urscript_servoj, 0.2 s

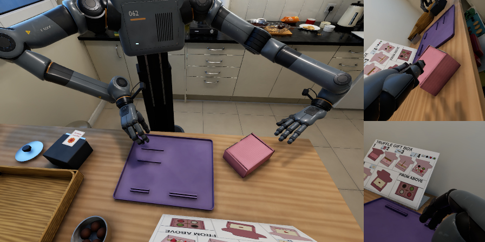R joints 51 76 -106 132 -32 -61 147, 453 -119 974, 38 38 -84, 92 -23 31, 52, tips 17 13 124, 27 82 125, 6 82 124, -13 40 67. L joints 38 54 -17 42 106 -84 -107, 595 471 939, 24 -14 -96, -17 97 -19, 28, tips 58 -103 74, 33 -142 96, 6 -153 101, -22 -144 97. Torso joints 760. Camera 884 -88 1481, -66 18 -73, 27 96 -1
servoj([0.8881, 1.3198, -1.8431, 2.3038, -0.5610, -1.0685, 2.5686]) # right
rq_move(118) # right
set_thumb([0.017, 0.013, 0.124]) # right
set_index([0.027, 0.082, 0.125]) # right
set_middle([0.006, 0.082, 0.124]) # right
set_ring([-0.013, 0.040, 0.067]) # right
servoj([0.6681, 0.9464, -0.2982, 0.7276, 1.8460, -1.4718, -1.8627]) # left
rq_move(180) # left
set_thumb([0.058, -0.103, 0.074]) # left
set_index([0.033, -0.142, 0.096]) # left
set_middle([0.006, -0.153, 0.101]) # left
set_ring([-0.022, -0.144, 0.097]) # left
set_torso([0.760])

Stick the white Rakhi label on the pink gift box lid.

servoj([0.8031, 1.3969, -1.8850, 2.3250, -0.6652, -1.2129, 2.6060]) # right
rq_move(133) # right
set_thumb([0.017, 0.020, 0.123]) # right
set_index([0.027, 0.079, 0.125]) # right
set_middle([0.006, 0.079, 0.124]) # right
set_ring([-0.013, 0.041, 0.067]) # right
servoj([0.6733, 0.9431, -0.2992, 0.7199, 1.8441, -1.4734, -1.8659]) # left
rq_move(181) # left
set_thumb([0.057, -0.104, 0.074]) # left
set_index([0.033, -0.142, 0.097]) # left
